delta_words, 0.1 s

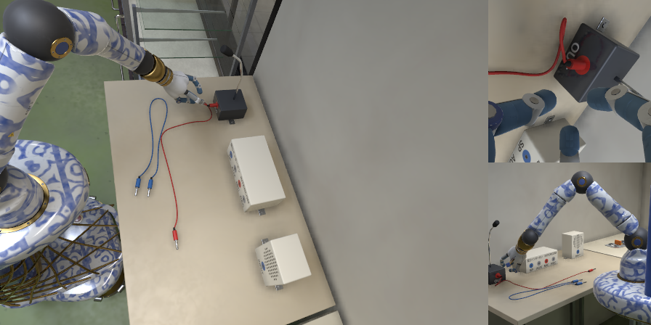R 28 794 645, 69 70 18, 68 -71 16, 32, tips 0 -21 146, 22 13 146, -22 12 147. Base. Camera 903, 22 87 44, 97 -25 0

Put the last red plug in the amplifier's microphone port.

R left 6 up 4 near 40 cw 8t500499500i500500500m500500500 B500500500
